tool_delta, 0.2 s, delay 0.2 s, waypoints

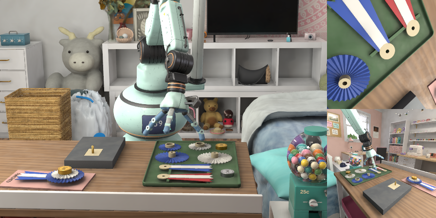R 16 504 1689, -12 93 -35, -92 -23 -30, 142, tips 0 -108 127, 96 55 129, -95 55 129. Camera 599, 0 23 97, 100 2 0

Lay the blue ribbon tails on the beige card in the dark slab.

R560465536501520492500t500499499i500500500m500500500
